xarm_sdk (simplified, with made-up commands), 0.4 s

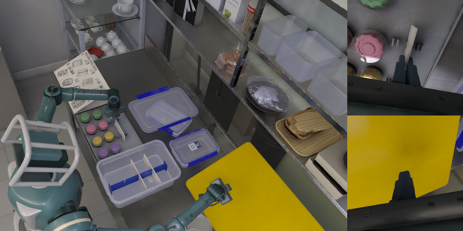R 758 -275 152, 62 17 -76, 0 97 22, 0. L 483 417 52, 1 0 -100, 100 1 1, 3. Base. Camera 55 -693 1508, 40 52 -76, 86 -49 11
right.set_servo_cartesian([758.2, -275.4, 152.4, 163.6, 37.2, 169.8])
right.set_gripper_position(0)
left.set_servo_cartesian([483.0, 416.5, 52.3, 179.5, 0.1, 90.3])
left.set_gripper_position(26)
base.move(0.0, 0.0, 0.0)

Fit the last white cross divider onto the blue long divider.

right.set_servo_cartesian([758.2, -275.5, 152.4, 163.6, 37.2, 169.8])
left.set_servo_cartesian([482.9, 415.8, 130.6, 179.4, 0.1, 90.3])
left.set_gripper_position(3)
base.move(0.1, 0.2, 0.0)
